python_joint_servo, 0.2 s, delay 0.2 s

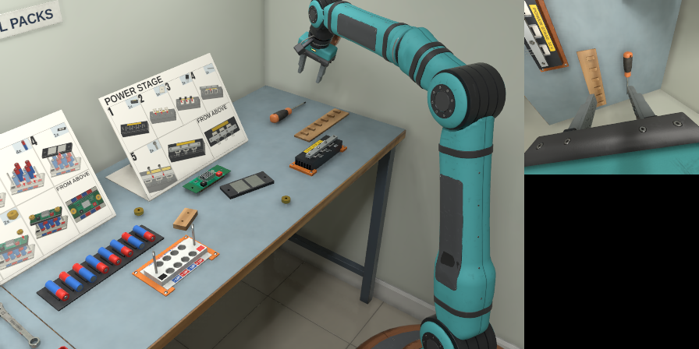R joints -17 9 83 0 67 58, 793 229 211, 33 10 -94, 60 75 29, 56. Camera -718 566 850, 83 -10 -55, -13 -99 -1
arm.servo_j([-0.304, 0.156, 1.453, -0.004, 1.177, 1.009])
arm.gripper.move(0.056)

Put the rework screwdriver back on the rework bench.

finish()
